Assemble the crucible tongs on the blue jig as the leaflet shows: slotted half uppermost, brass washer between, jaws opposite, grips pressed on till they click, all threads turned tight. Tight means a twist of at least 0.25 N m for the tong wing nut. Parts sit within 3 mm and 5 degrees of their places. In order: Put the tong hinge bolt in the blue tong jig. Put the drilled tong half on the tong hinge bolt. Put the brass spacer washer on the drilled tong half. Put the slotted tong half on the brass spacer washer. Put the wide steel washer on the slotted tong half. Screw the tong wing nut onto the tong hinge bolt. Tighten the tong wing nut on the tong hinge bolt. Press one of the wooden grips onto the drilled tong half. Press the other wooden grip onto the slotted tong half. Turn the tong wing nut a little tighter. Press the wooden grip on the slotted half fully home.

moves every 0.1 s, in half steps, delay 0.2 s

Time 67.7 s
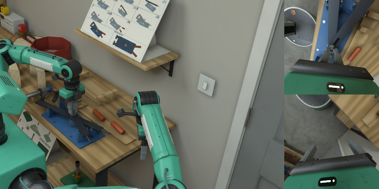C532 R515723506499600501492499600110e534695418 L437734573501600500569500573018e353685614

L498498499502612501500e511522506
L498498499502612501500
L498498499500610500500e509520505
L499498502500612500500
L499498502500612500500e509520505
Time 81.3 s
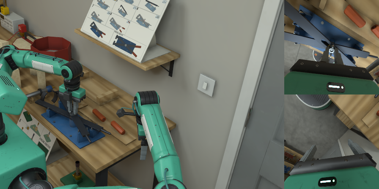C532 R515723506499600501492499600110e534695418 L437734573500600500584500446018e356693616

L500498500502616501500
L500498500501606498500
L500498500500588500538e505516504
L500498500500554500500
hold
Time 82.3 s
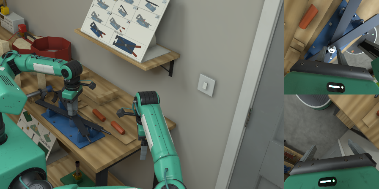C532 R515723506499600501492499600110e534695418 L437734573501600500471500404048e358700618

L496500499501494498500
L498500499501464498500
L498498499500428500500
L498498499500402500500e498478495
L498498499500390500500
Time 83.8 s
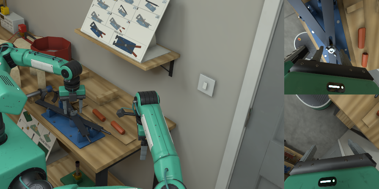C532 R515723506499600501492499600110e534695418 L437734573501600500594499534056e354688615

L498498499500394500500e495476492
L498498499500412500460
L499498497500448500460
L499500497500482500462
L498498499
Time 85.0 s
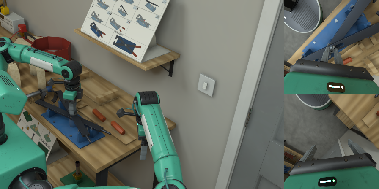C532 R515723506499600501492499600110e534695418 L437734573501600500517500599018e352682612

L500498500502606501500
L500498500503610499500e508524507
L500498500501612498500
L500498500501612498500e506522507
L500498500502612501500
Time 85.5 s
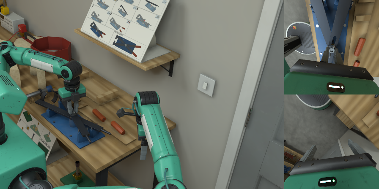C532 R515723506499600501492499600110e534695418 L437734573501600500589499545018e354687614

L500498500503612499500e507520505
L500498500501612498500
L500498500501612498500e504522506
L500498500500612500500
L500498500502612501500
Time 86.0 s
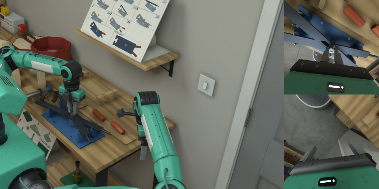C532 R515723506499600501492499600110e534695418 L437734573501600500584499445018e355693616

L500498500503610499500e507522505
L500498500501600498500
L500498500500584500538e506512502
L500498500500550500500
hold
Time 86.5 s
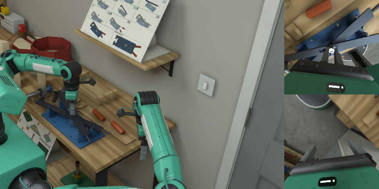C532 R515723506499600501492499600110e534695418 L437734573501600500501500400018e357699617

L498500499501502498500
L498500499501494498500
L498498499500466500500
L498498499500432500500
L499498497500406500500e497482497
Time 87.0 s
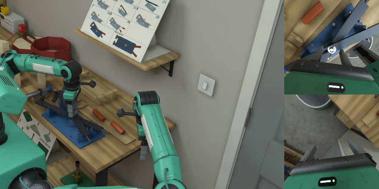C532 R515723506499600501492499600110e534695418 L437734573502600500491500400056e357699618

L497498497500394500500
L496498499500390500500e493478495
L498500499498388499500
L498498499498388499500e493480495
L498498499500390500500
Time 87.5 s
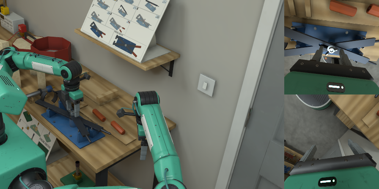C532 R515723506499600501492499600110e534695418 L437734573501600500574499432056e356695617

L498496499500388500500e496478494
L498498499500388500500
L498498499500388500500e496478494
L498498499498388499500
L498498499498388499500e495476492
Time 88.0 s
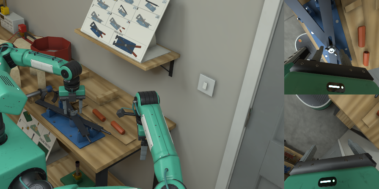C532 R515723506499600501492499600110e534695418 L437734573501600500596499529056e354689615

L498498499500390500500
L498498499500402500500
L499498497500418500460e498480493
L498498499500450500460
L498498499500482500465
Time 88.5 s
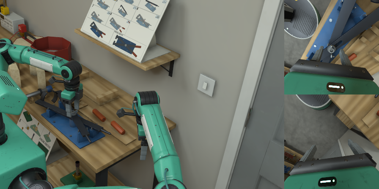C532 R515723506499600501492499600110e534695418 L437734573501600500528500596055e352683613

hold
hold
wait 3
L498500499501538498500
L498498499501576498500
L500498500500598500500e507522509
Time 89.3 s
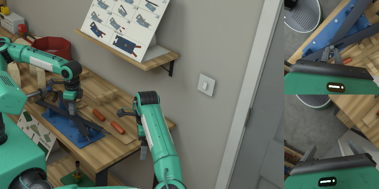C532 R515723506499600501492499600110e534695418 L437734573501600500514500599018e352681612

L500498500500610500500
L498500499502616501500e508522507
L498498499503618499500
L498498499500616500500
L500498500500616500500e508524507
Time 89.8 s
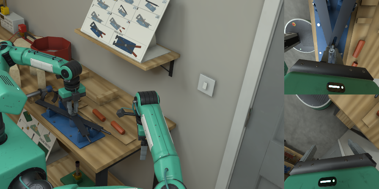C532 R515723506499600501492499600110e534695418 L437734573501600500586499551018e353687614

L500498500500616500500
L498498499503616499500e509522505
L498498499503616499500
L498500499500616500500e507520505
L500500500500618500500
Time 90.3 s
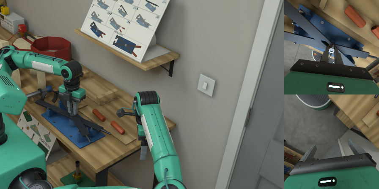C532 R515723506499600501492499600110e534695418 L437734573501600500585499447018e355694616

L500500500502616501500
L500500500502604501500e509516503
L500498500500588500538
L498498499501552498500
L498498499501518498500
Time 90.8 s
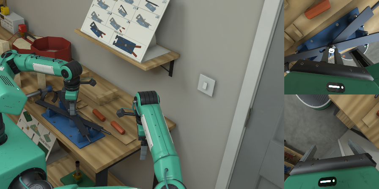C532 R515723506499600501492499600110e534695418 L437734573500600500497500400018e357699617

L498500499
L498500499500494500500
L498498499500464500500
L498498499500428500500e497484497
L498498499500402500500
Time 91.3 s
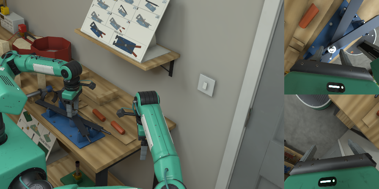C532 R515723506499600501492499600110e534695418 L437735573501600500475500403056e357700618

L499498497500390500500
L498498499500386500500e495480496
L498500499500384500500
L498498499500384500500e496478494
L498498499500384500500
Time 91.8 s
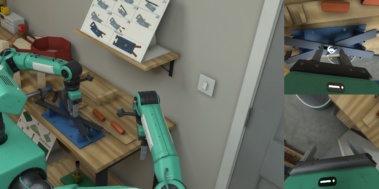C532 R515723506499600501492499600110e534695418 L437734573501600500558499419056e356696617

L499498497500384500500e494474493
L497500497500382500500
L498498499501384498500
L498498499501384498500e494478493
L498498499498384499500
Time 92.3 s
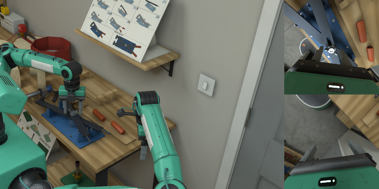C532 R515723506499600501492499600110e534695418 L437735573501600500599499515056e354689615

L498498499498386499500e495476492
L498498499500396500500
L498498499500414500460
L498498499500448500460
L498498499500482500460
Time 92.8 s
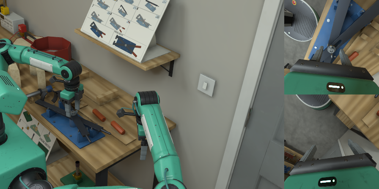C532 R515723506499600501492499600110e534695418 L437735573501600500536499593056e352683613

L499498497500498500477
hold
hold
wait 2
L498498499498534499500e501506503
L498498499500572500500
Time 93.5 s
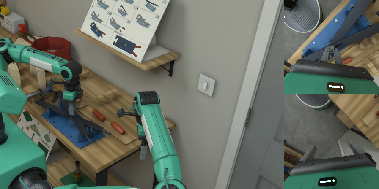C532 R515723506499600501492499600110e534695418 L437734573501600501514499599018e352682613

L498498499500598500500
L498498499500610500500e508524507
L498498499500614500500
L498498499500616500500e506522507
L498498499502618501500
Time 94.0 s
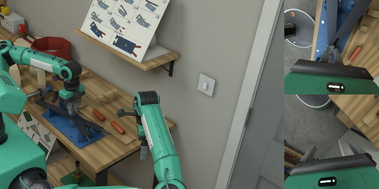C532 R515723506499600501492499600110e534695418 L437734573501600500572499569018e353686614

L498498499502616501500
L498498499502618501500e511522506
L498498499502614501500
L498498499502598501500
L498498499500582500500e508512501
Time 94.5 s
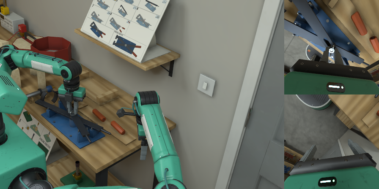C532 R515723506499600501492499600110e534695418 L437734573502600500595499468018e355692616

L498498499500572500500
L498500499500570500500
L498500499500570500500
L498500499500570500500
L498500499502552501500e504506501
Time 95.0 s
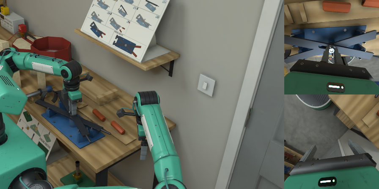C532 R515723505499600501492499600110e534695418 L437734573501600500546499411017e356696617

L498498499500498500500
hold
hold
hold
hold
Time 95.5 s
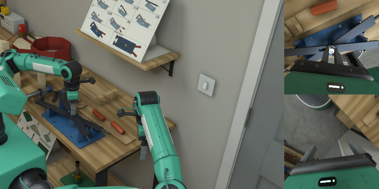C532 R515723506499600501492499600110e534695418 L437734573501600500523499403017e356698617

L498498499500498500519
hold
L498498499500500500500
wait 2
L498488499
L498472499
